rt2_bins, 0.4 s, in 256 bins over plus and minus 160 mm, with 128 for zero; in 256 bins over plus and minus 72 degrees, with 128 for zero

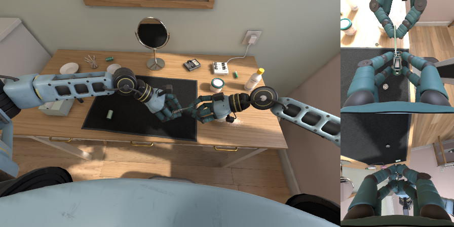R 393 -54 169, 5 84 -55, -98 14 13, 0, tips 19 -7 131, 19 6 130, -19 8 131, -19 -8 131. L 392 14 151, 0 -70 -71, -100 -1 1, 14, tips 19 15 130, 19 -15 130, -19 -17 130, -19 16 130. Base. Head 6 60. Camera 119 6 617, 49 5 -87, 10 -100 0

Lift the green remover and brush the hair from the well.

0 112 136 136 109 185 62 255 128 128 128 128 128 128 128 128 128 128 128 128 128 128 128 128 128 128 255 128 128 128 128 128 128 128 128 128 128 128 128 128 128 128 128 128
